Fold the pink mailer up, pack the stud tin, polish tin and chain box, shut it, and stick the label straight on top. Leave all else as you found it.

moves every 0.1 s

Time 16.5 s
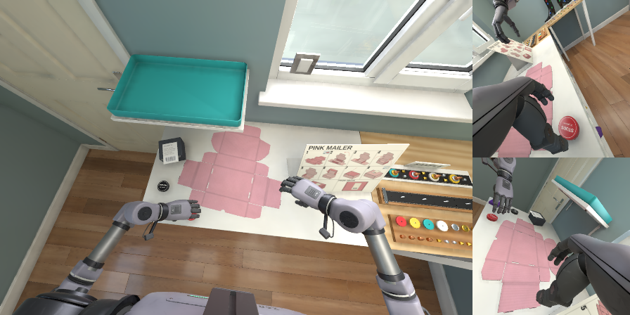C569 R553662274487599511426483566060t515509625i524584626m505584625r486585622l464585609e608630182 L445695256500600500401500488075t515498625i525408626m505408625r485408622l463410609e386628189 E507569

L500517501
L500533501
L501535499
L500528499
L500519500
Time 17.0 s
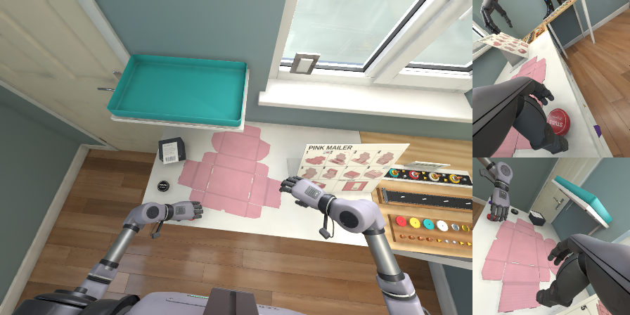C569 R553662274487599511426483566060t515509625i524584626m505584625r486585622l464585609e608630182 L445709256500600500401500488075t515498625i525408626m505408625r485408622l463410609e395635187 E507569

L501513500
L500506500
hold
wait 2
Lm500502500r500502500l500502501
Lt500496500i500504500m500505500r500505500l501505501
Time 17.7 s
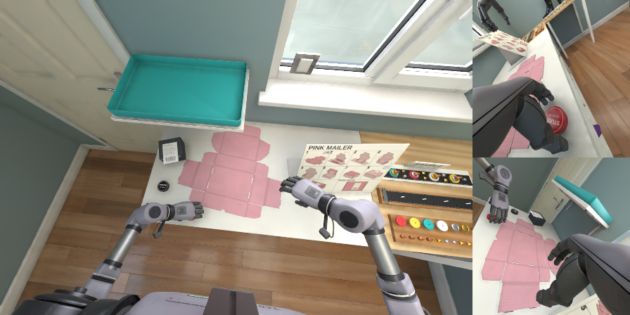C569 R553662274487599511426483566060t515509625i524584626m505584625r486585622l464585609e608630182 L445712256500600500401500488075t515498625i525408626m505408625r485408622l463410609e397636187 E507569

Lt500493500i499507500m500508500r501508500l502508501
Lt500490500i499510500m500510500r501510500l502509500
Lt500490500i499510500m500511500r501511500l502509500
Lt500490500i499510500m500511500r501511500l502508500
Lt500490500i499506500m500505500r500505500l501504500
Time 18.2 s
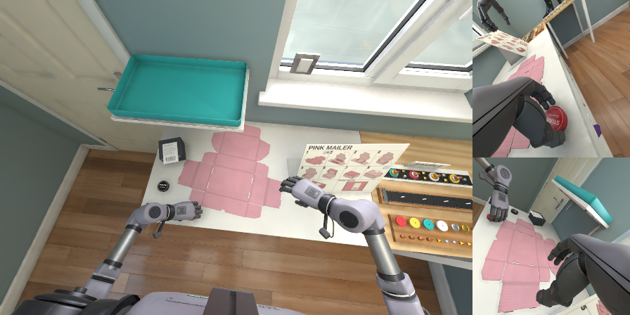C569 R553662274487599511426483566060t515509625i524584626m505584625r486585622l464585609e608630182 L445712256500600500401500488049t515486625i523421626m505423625r487423622l466424610e397636187 E507569

Lt500497500i500505500r500505500l501503500
Lt500499499i500502499m500502499r500504500l501503500
Lt500493499i500506499m500505499r500505500l501503500
Lt501485497i499508498m500506498
Lt501483497r500501500
